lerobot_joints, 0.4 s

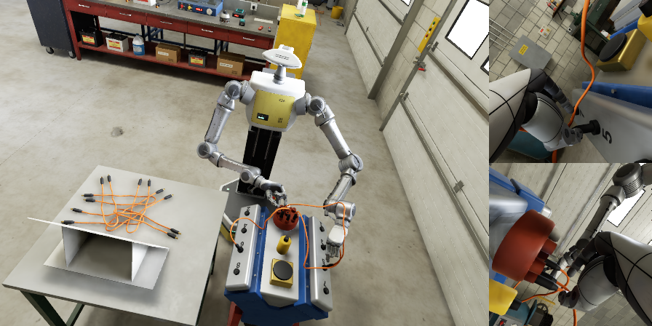R joints 27 19 -55 104 9 -11 -61, 612 125 129, 91 42 -6, -41 91 7, 15, tips 15 29 134, 16 73 135, 7 47 80, -11 44 71. L joints 36 48 -38 81 36 -31 8, 816 375 69, 45 10 -89, -81 46 -35, 16, tips 15 -28 134, 17 -73 135, 7 -47 80, -11 -43 71. Torso joints 772. Base. Camera 1570 -83 1200, -75 -1 -66, -14 98 14
{"right_j1.pos": 26.6, "right_j2.pos": 19.3, "right_j3.pos": -55.2, "right_j4.pos": 104.2, "right_j5.pos": 9.3, "right_j6.pos": -11.4, "right_j7.pos": -61.3, "right_grip.pos": 15, "right_thumb_x.pos": 14.9, "right_thumb_y.pos": 28.6, "right_thumb_z.pos": 134.1, "right_index_x.pos": 16.3, "right_index_y.pos": 73.0, "right_index_z.pos": 135.5, "right_middle_x.pos": 7.0, "right_middle_y.pos": 47.2, "right_middle_z.pos": 79.6, "right_ring_x.pos": -10.6, "right_ring_y.pos": 43.5, "right_ring_z.pos": 71.2, "left_j1.pos": 36.4, "left_j2.pos": 48.0, "left_j3.pos": -37.8, "left_j4.pos": 80.5, "left_j5.pos": 35.5, "left_j6.pos": -30.5, "left_j7.pos": 7.9, "left_grip.pos": 15, "left_thumb_x.pos": 14.9, "left_thumb_y.pos": -28.2, "left_thumb_z.pos": 134.1, "left_index_x.pos": 16.6, "left_index_y.pos": -73.0, "left_index_z.pos": 135.1, "left_middle_x.pos": 7.1, "left_middle_y.pos": -47.4, "left_middle_z.pos": 80.0, "left_ring_x.pos": -10.9, "left_ring_y.pos": -43.4, "left_ring_z.pos": 71.2, "t1.pos": 772.2, "forward.pos": 0.0, "left.pos": 0.0, "turn_left.pos": 0.0}

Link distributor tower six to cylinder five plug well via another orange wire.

{"right_j1.pos": 30.0, "right_j2.pos": 22.2, "right_j3.pos": -52.2, "right_j4.pos": 115.4, "right_j5.pos": 13.4, "right_j6.pos": -22.8, "right_j7.pos": -59.4, "right_grip.pos": 14, "right_thumb_x.pos": 14.9, "right_thumb_y.pos": 28.1, "right_thumb_z.pos": 134.1, "right_index_x.pos": 16.1, "right_index_y.pos": 72.5, "right_index_z.pos": 135.4, "right_middle_x.pos": 6.9, "right_middle_y.pos": 47.4, "right_middle_z.pos": 79.8, "right_ring_x.pos": -10.6, "right_ring_y.pos": 43.7, "right_ring_z.pos": 71.1, "left_j1.pos": 44.1, "left_j2.pos": 56.4, "left_j3.pos": -46.0, "left_j4.pos": 86.5, "left_j5.pos": 52.8, "left_j6.pos": -39.3, "left_j7.pos": -2.2, "left_grip.pos": 15, "left_thumb_x.pos": 15.2, "left_thumb_y.pos": -28.2, "left_thumb_z.pos": 133.8, "left_index_x.pos": 16.5, "left_index_y.pos": -73.4, "left_index_z.pos": 135.2, "left_middle_x.pos": 6.9, "left_middle_y.pos": -46.7, "left_middle_z.pos": 79.3, "left_ring_x.pos": -11.6, "left_ring_y.pos": -44.0, "left_ring_z.pos": 71.9, "t1.pos": 772.1, "forward.pos": 0.0, "left.pos": 0.2, "turn_left.pos": 0.0}
